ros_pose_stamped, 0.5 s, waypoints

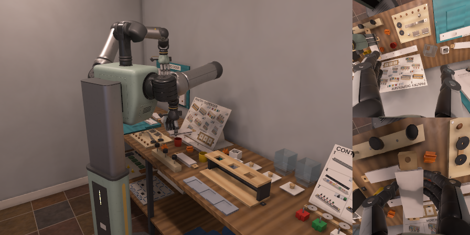R 399 -30 978, -1 0 -100, 49 87 0, 49, tips 0 -35 145, 23 31 146, 0 31 147, -23 32 147. L 576 186 1285, -1 0 -100, 64 77 -1, 126, tips 0 76 145, 23 -74 147, 0 -74 147, -23 -74 147. Base. Camera -884 -1016 1619, 76 57 -32, 60 -80 0
right_pose: {position: {x: 0.3987, y: -0.0301, z: 0.9778}, orientation: {x: -0.253, y: -0.967, z: 0.000, w: 0.003}}
right_gripper: {position: 0.0490}
right_thumb: {thumb_x: 0.0000, thumb_y: -0.0353, thumb_z: 0.1446}
right_index: {index_x: 0.0230, index_y: 0.0312, index_z: 0.1463}
right_middle: {middle_x: 0.0000, middle_y: 0.0315, middle_z: 0.1467}
right_ring: {ring_x: -0.0230, ring_y: 0.0317, ring_z: 0.1466}
left_pose: {position: {x: 0.5762, y: 0.1865, z: 1.2855}, orientation: {x: -0.340, y: -0.941, z: 0.004, w: 0.004}}
left_gripper: {position: 0.1261}
left_thumb: {thumb_x: 0.0000, thumb_y: 0.0757, thumb_z: 0.1449}
left_index: {index_x: 0.0230, index_y: -0.0740, index_z: 0.1466}
left_middle: {middle_x: 0.0000, middle_y: -0.0740, middle_z: 0.1466}
left_ring: {ring_x: -0.0230, ring_y: -0.0740, ring_z: 0.1466}
base: {forward: 0.0000, left: 0.0000, turn_left: 0.000}

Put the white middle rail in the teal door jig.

right_pose: {position: {x: 0.3986, y: -0.0287, z: 0.9782}, orientation: {x: -0.253, y: -0.967, z: 0.000, w: 0.002}}
right_gripper: {position: 0.0345}
right_thumb: {thumb_x: 0.0000, thumb_y: -0.0077, thumb_z: 0.1367}
right_index: {index_x: 0.0230, index_y: 0.0167, index_z: 0.1433}
right_middle: {middle_x: 0.0000, middle_y: 0.0170, middle_z: 0.1439}
right_ring: {ring_x: -0.0230, ring_y: 0.0173, ring_z: 0.1435}
left_pose: {position: {x: 0.5760, y: 0.1885, z: 1.2851}, orientation: {x: -0.340, y: -0.941, z: 0.004, w: 0.004}}
base: {forward: -0.0491, left: 0.1084, turn_left: 0.048}
